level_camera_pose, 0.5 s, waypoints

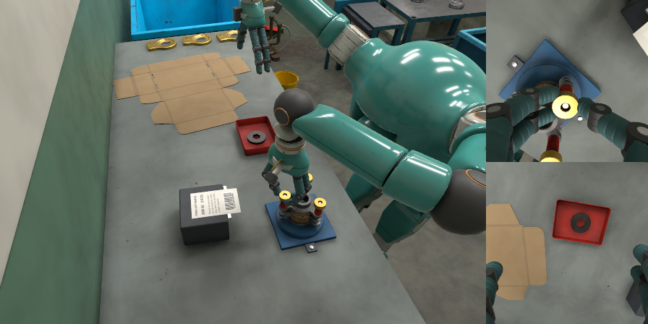R 16 444 874, 0 100 0, 41 0 -91, 126, tips 0 -75 146, 12 74 147, -12 74 147. L 86 595 506, 0 100 0, -81 0 59, 17, tips 0 18 145, 12 -16 147, -12 -17 146. Base. Camera 715, -1 70 72, 100 1 0
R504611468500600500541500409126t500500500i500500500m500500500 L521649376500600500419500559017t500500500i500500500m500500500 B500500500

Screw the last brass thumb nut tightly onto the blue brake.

R504611469 L522649377499600499518501598002t500478490i500517493m500516494
